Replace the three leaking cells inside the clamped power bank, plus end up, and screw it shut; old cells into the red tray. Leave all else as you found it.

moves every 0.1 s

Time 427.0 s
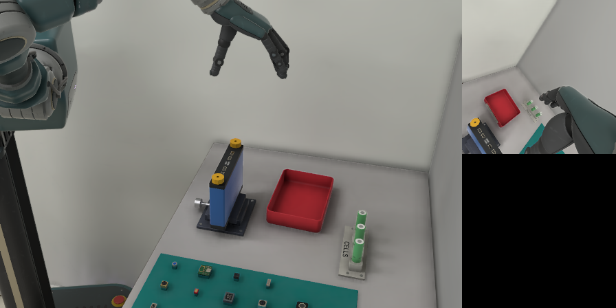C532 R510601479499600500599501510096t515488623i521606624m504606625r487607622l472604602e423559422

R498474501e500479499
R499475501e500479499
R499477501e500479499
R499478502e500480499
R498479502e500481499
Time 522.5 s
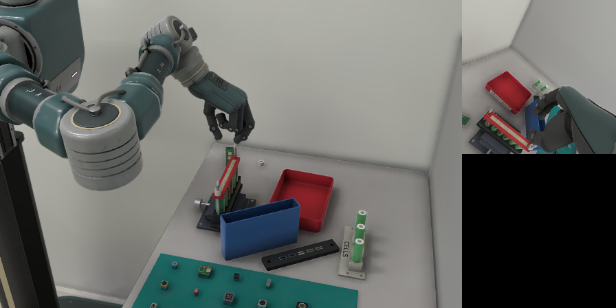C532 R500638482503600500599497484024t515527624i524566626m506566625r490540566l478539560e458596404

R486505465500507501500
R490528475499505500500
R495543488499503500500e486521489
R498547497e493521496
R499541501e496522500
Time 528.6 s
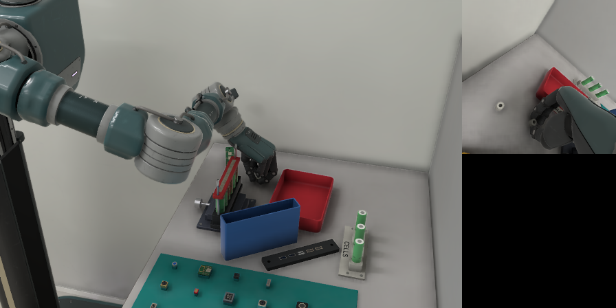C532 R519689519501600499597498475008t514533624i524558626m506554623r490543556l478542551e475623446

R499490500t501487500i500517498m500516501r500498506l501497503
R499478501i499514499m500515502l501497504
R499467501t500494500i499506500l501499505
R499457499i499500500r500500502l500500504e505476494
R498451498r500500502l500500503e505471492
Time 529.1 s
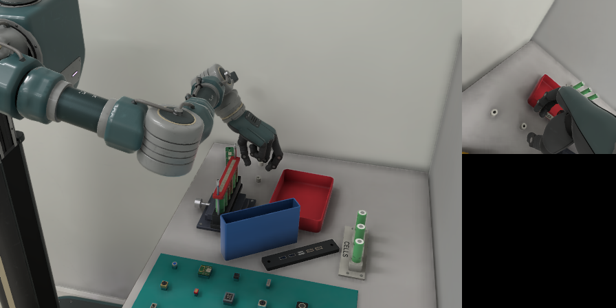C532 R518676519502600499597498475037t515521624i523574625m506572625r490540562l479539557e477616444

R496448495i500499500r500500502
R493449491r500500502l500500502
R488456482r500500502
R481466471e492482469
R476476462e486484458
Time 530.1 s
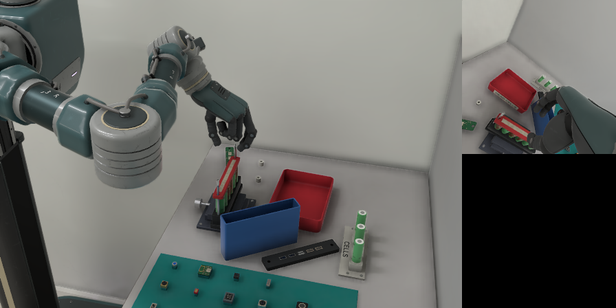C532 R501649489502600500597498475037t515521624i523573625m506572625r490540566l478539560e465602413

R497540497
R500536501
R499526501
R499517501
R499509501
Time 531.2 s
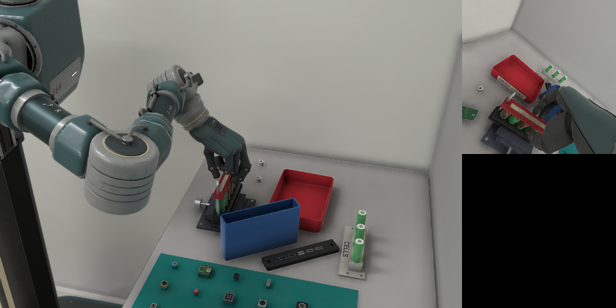C532 R500666488501600500597499475023t515528624i524565625m507564626r490540566l478539560e463612412

Rt501504499i500498499m500498499
Rt501507498i499498499m500496498r500500498l501500498
Rt502513496i499495498m499493497r500500497
Rt501514496i499493498l501501497
Rt501514496i499493498m499492497r500500497
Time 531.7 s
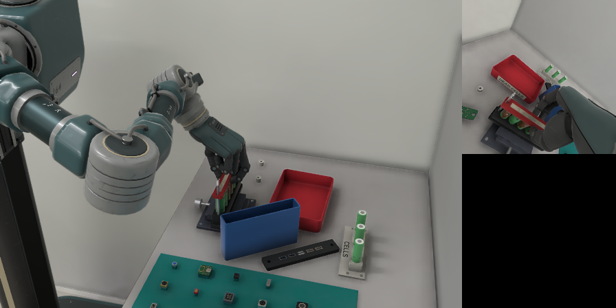C532 R500666488501600500597499475017t515532623i523563625m506563625r490540563l479540557e463612412

R499495501m500491497r500500497l501500498
R499488501l500500498
R499478501m500492497r500500497l500500498e501487497
R499470501l500500498e502481498
R499464502e503479500
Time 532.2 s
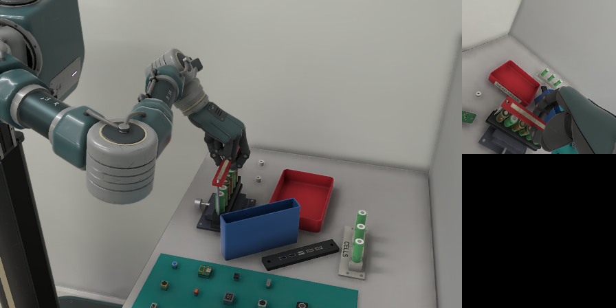C532 R500656488502600500597498475017t515532624i523563625m507563625r490540559l479540554e463607412

R500462503500499500500r500501498l500501498e502481500
R504470512e507485507
R512485527500498500500e516490521
R518501540499497500500r499501499l500501498
R521511546499496500500
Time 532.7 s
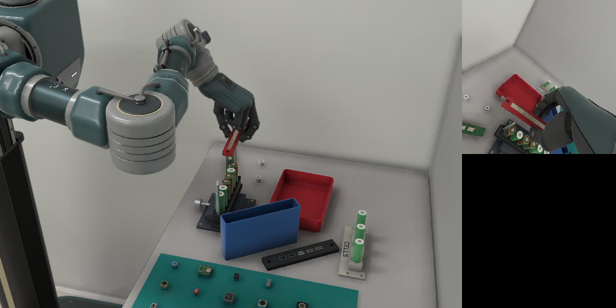C532 R506647500501600499598499479017t515531624i523563625m507563625r490542557l478541551e470600421

R521515548500496500500
R520518548501496500500t501514496r500501499
R520521546501496499500e513510539
R519526543500496499500
R516535536500497499500
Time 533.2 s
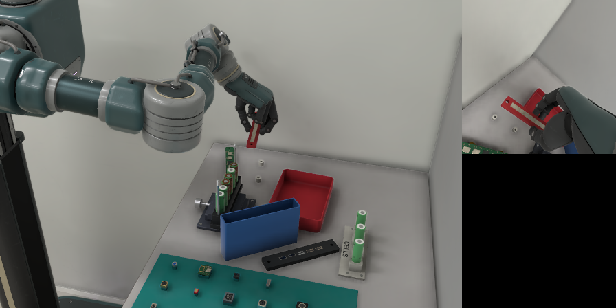C532 R517659524501600499599499486017t515532624i523563625m507563625r490543556l478542551e479606444

R511545525
R506550513501499499500e498526514
R502550505e496524507
R499543501
R498531500
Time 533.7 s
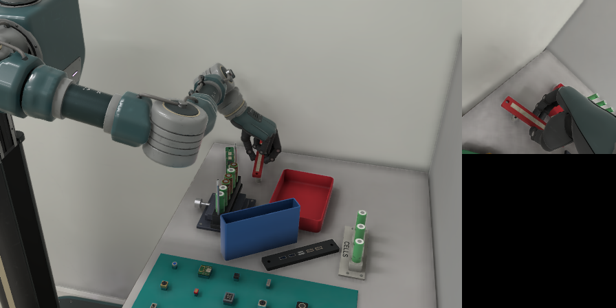C532 R519683529502600500599498487017t515532624i523563625m507563625r490543556l478542551e478618452

R499520500
R499513500500500500500
R499508500
hold
hold
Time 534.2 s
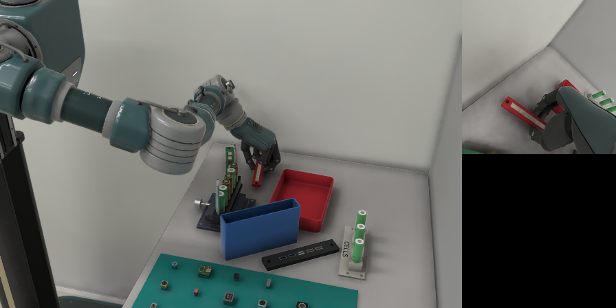C532 R519688529502600500599498487017t515532624i523563625m507563625r490543556l478542551e477622452

Rt500514496i500493498
hold
hold
R499500501t500509497i499496499m500495498
R500500502t500502500i500499500m500499500
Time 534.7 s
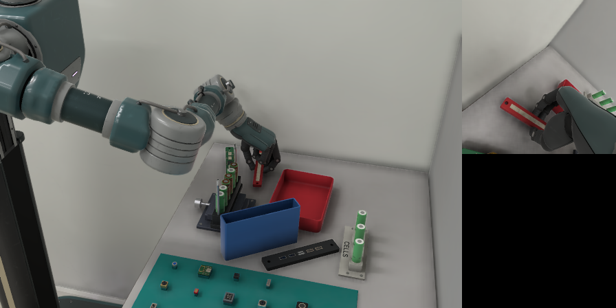C532 R519688529502600500599498487017t514531624i523563625m507563625r490543556l478542551e477622452

R499500501t500499500i500501500m500501500
Rt500499500i500502500m500501500
Rt501499500i500503500m500502500
R499498500t500498500i500503500m500503500
R499492500t500495500i500505500m500506500r500499502l500499501
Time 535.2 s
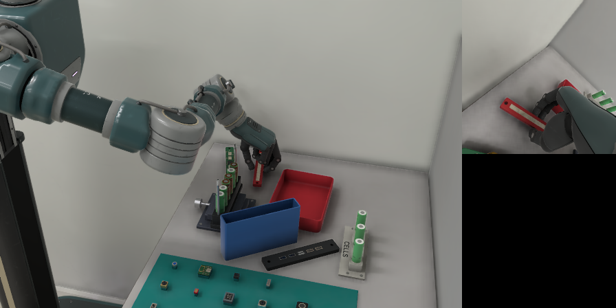C532 R519687529502600500599498487023t515528624i524566625m507566626r490542556l478542551e477623452

R500484500t500495500r500497503l501498505
R499472500t500496500r500498506l500499504e504484496
R499461499i500502500r500499504l501498504e505478495
R497452497r500500503l500499504e505473493
R495449493i500501501r500500502l501499504e504472490
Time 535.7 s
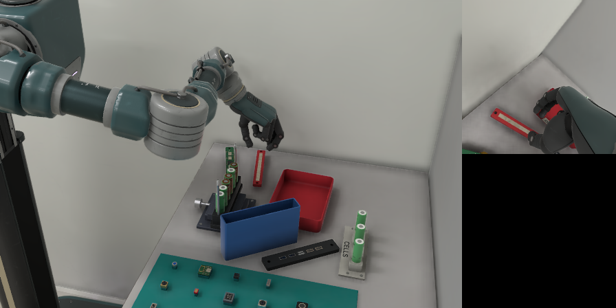C532 R519668528502600500599498487032t514524624i524571625m507570626r490540562l478539557e479613450

R492451484500501500500r500500502
R489456475500502500500t501499500r500500502
R485465465499503500500r500500502l500500501
R481476458499503500500r500500502e489486461
R479487454500503500500e484492456
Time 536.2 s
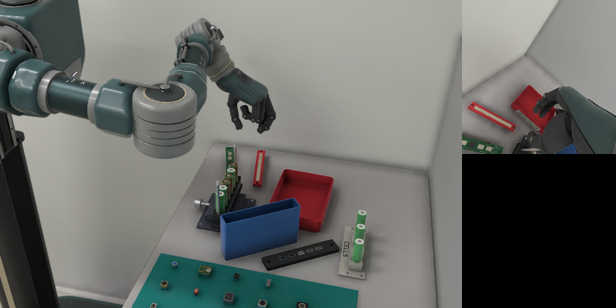C532 R512650511503600500599497483033t515523624i524571626m507571626r490540565l479539559e476603435

R478493452500503501500e480496455
R478499452499503501500e477498456
R479501453499504500500e474500457
R480502457500504500500e472502461
R482503463500503501500e472502464
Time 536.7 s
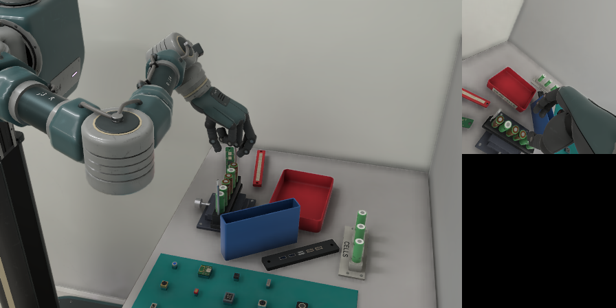C532 R500649486502600500597498477033t515523624i524571626m507571626r490540566l479539559e463602411

R487502473e478499475
R492502483499501500500
R496500493
hold
hold
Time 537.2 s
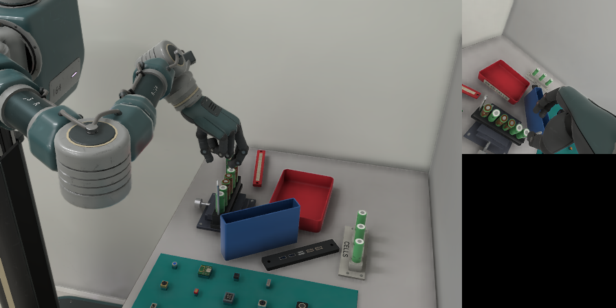C532 R497650479502600500597498476033t515523624i524571626m507571626r490540566l479539559e456602403

hold
R501505506
R502512511
R503523516
R503532517
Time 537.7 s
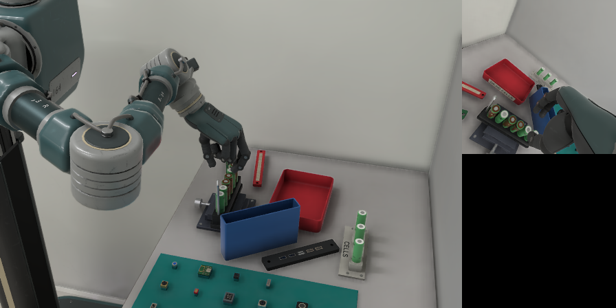C532 R499657483502600500597498476033t515523624i524571626m507571626r490540566l479539559e459605407

R502535512
R500533505e500516504
R499525501
R499516501
hold
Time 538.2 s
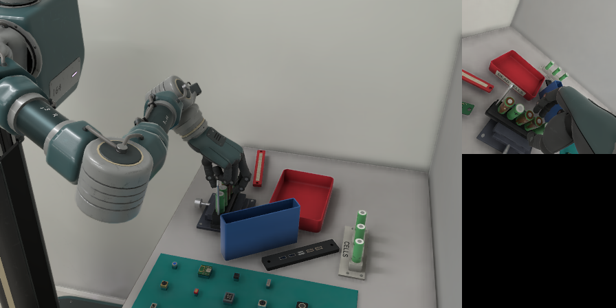C532 R499671485502600499597498476033t515523624i524571626m507571626r490540566l479539559e460613410

R499502501
hold
R499500501
Rt500502501i500496500m500497500
Rt500504501i500494500m500494500
Rt500505500i500494500
Rt500507500i500493500m500494500
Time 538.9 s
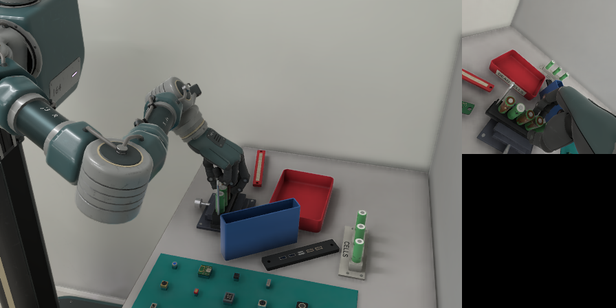C532 R499671485502600500597498476025t515526625i524566626m507566626r490540566l479539559e460614410

Rt500506500i500493500m500494500
Rt500505500i500493500m500494500
Rt500506500i500494500m500494500
Rt500506499i500498499m500499499
Rt500510497i499494498m499495498r500500499l500500499
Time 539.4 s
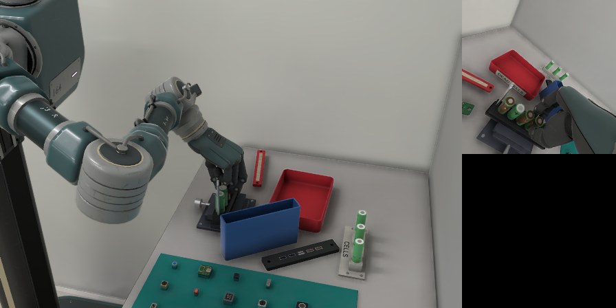C532 R499671485502600500597498476013t515532625i524559626m507560626r490540566l479539559e460614410

Rt501519493i498490496m499491495r500500497l501500498
R499499501t502524490i497486495m499488494l501500497
R499494501t503524490i497486494m499488494r500500497
R500489501t503525490i497485494m499487494r500500497l501501497
R500485501r500500497
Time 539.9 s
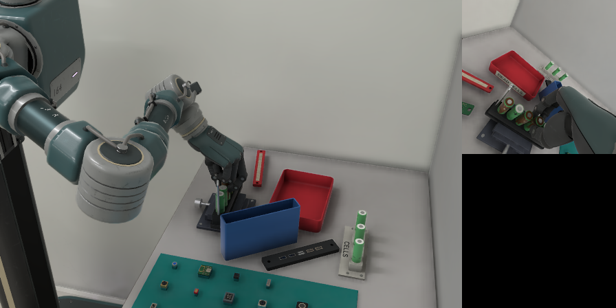C532 R499669485502600500597498476010t515534624i524558626m506558625r490540561l479539556e460613410

R499482501r500500497l500500498
R499478501r500501497l500500498
R500476502t501523491i497489496l500500498
R501469502e503482501
R505466504t500522491i498493497r500501498l500501498e505479502
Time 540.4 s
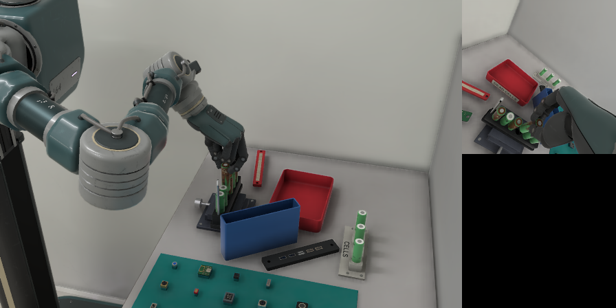C532 R500656485502600500597498475007t517535624i523553624m506560626r490541558l479540553e461607410

R521479511t499518493i499496498m500487494e510486510
R537496518500500501500t498514495i499498499m500489495e515497519
R546506521r499501499l500501499e517501524
R547510522t498517494i499496499m500487494
R547512522t499520493i499494498m500486493r499502499
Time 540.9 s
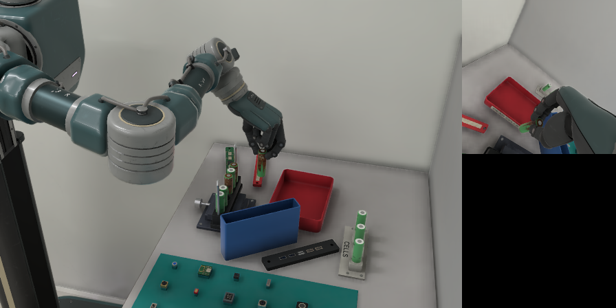C532 R521655495501600499597499476008t516535624i523554625m506560626r490542556l478541551e469604420

R546513522t499522491i499493497m499484492l500501500
R546514521i499494498
R543518520t500521492i499496498m499485492e512508532
R530529514m500484492e508512526
R516539508e502520516
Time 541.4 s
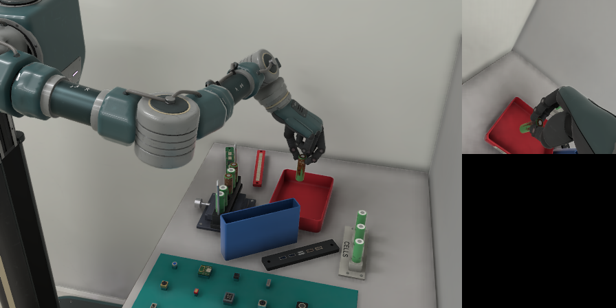C532 R542666504501600499597499476007t516535624i524553624m505560626r490543556l478542551e476609437

R505537503e499520508
R500528501e498515504
R499518500
R499512500t499521491i498495498m501483491
R499506501
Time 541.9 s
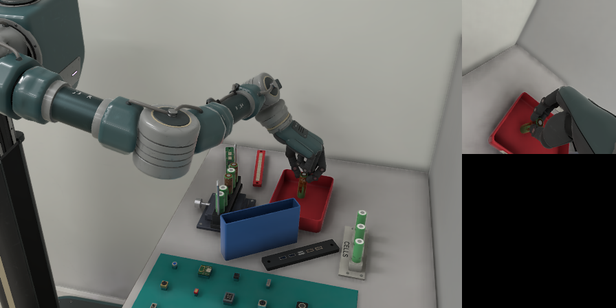C532 R543677504502600500597498476007t516535624i523553624m507560626r490543556l478542551e476615439

hold
R499506500t499524491m498485493
hold
Rt501519493i500498499m498488495
R498505500t501506499i500499500m500495499
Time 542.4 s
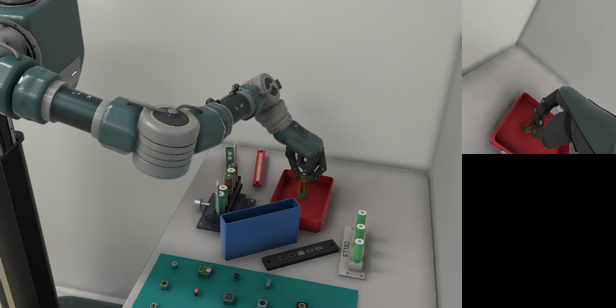C532 R543677504502600500597498476007t513535624i523552624m507561626r490543556l478542551e476616439

Rt501499500i500501500m501499500
Rt501498500m501500500
Rt500498500i500503500m501501500
Rt500498500m501502500
R498502499t500495500i501510501m500505500r500499501l500499501
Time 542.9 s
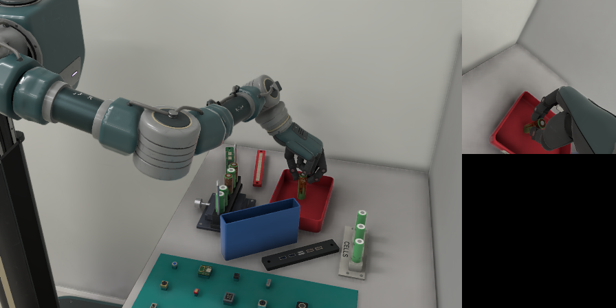C532 R543678504502600499597498476013t514531624i523555624m509563626r490543556l478542551e476616439

R499494500t501488500i500517501m499511499r500499502l500500503
R499484500t501485500i500520501m498514499r500498506l500499504
R499472500t501486500i500518501m498513500r500499504l501498506
R502466496r500499506l501499503e503481496
R513474483r500499505l501500502
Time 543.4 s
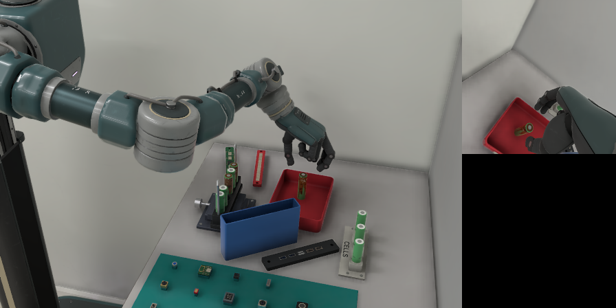C532 R544666502502600499597498476051t515514624i524579625m507580625r490541563l478540557e476611437

R524488469i500502500l500500502
R529500461
R530505460r500500501
R530507460e496500491
R529506460l501499501
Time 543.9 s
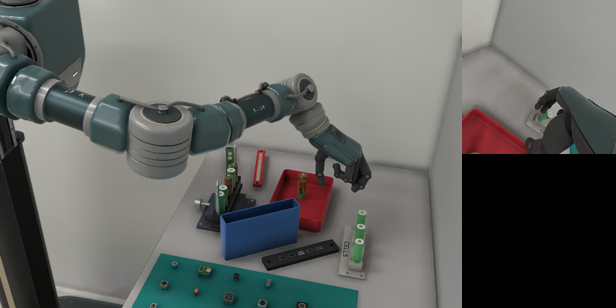C532 R560667481501600499597499476053t515513624i524580625m507580625r490540566l478540559e474609431

R527505463
R523505469
R517504478
R510502487
R504500495
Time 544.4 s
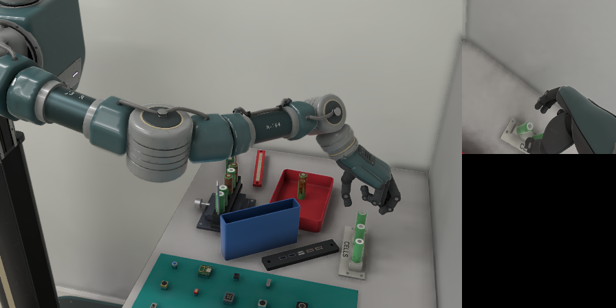C532 R570670468501600499597499476053t515513624i524580625m507580625r490540566l479539559e474610431

R501499499500501499500
hold
hold
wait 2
R497507502t500506500i500495500m500494500
R496514503t500511500i500489500m500489500
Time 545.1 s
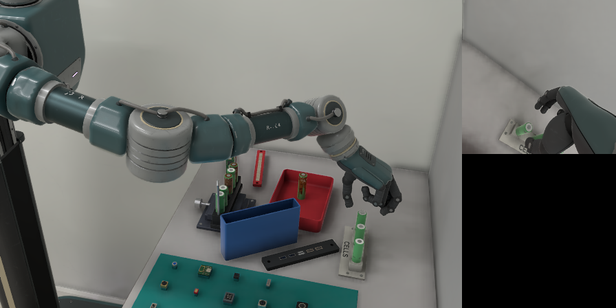C532 R570670468502600500597498475051t515514624i524579625m506579625r490540566l479539559e474611431

R495517504t500512500i500488500m500488500
R496515504t500511500i500488500m500488500
R497509503t500510500i500488500m500488500
Rt500510500i500490500m500494500
Rt500506500i500495500m500494500
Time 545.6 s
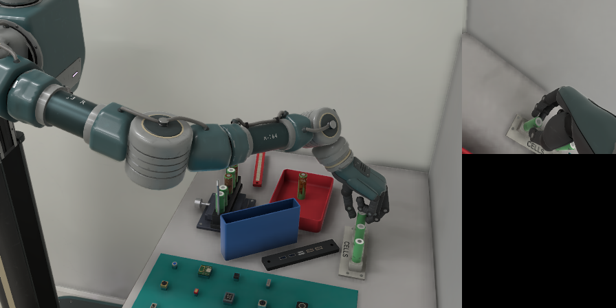C532 R569677469502600500597498475015t515531624i524560625m507561626r490540566l479539559e473615432

Rt500501500i500498500
Rt501502499i499498499m500496499
R499498501t501507497i499496498m499496497r500500497l500500498
R499492501i499497499l501500497
R499484501t501508497i500496499m500496498r500500497e500491498
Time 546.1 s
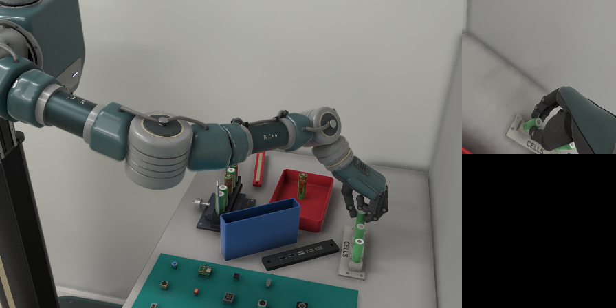C532 R569676469502600500597498475012t515532624i523559625m506559625r490540564l479539558e473614431

R498475501t500508498m500496499r500500497l501501497e502485497
R497469501t500507499r500500497
R492465503l500500498
R484463504r500501497l500500498
R472464507
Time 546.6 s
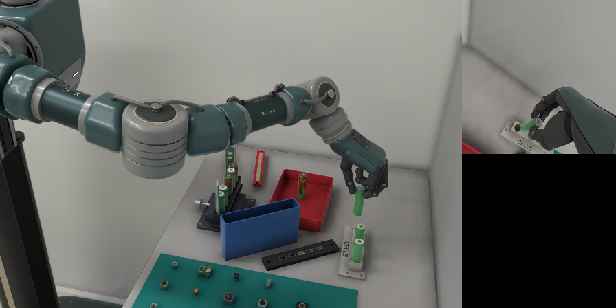C532 R565660470502600500597498475012t515532624i524558625m506559625r490540560l479540554e472606426

R462467510e490482478
R455472512t501509497i499495499m500495498r500501498l500501498
R451477513500499501500t501511497
R449485513m500494498r500501498
R447492513i499495498r500501499l500501499e488495483
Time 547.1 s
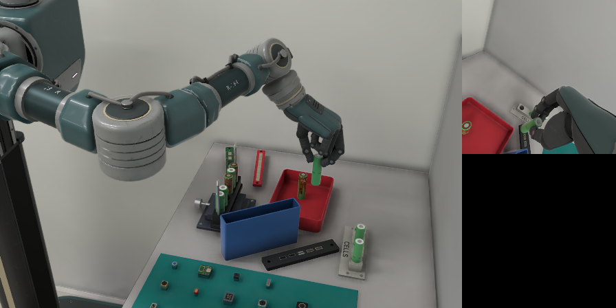C532 R542646475502600500597498476011t515533624i524558626m506559625r490542557l478541552e466599414

R446498514e491497488
R446502514r500501499e492500490
R446507514e493506492
R448508514e495505494
R452511513e498505499
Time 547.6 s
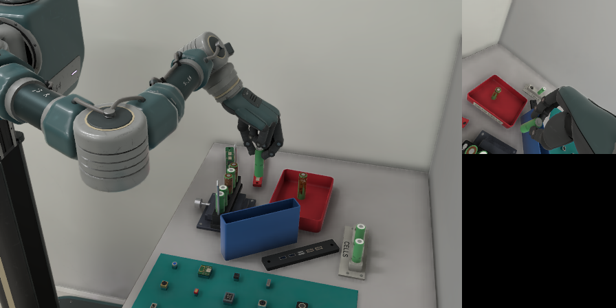C532 R514647482502600500597498476011t515532624i524558625m507559626r490543556l478542551e462599409

R458512511
R469509508
R479506506
R490503504
hold
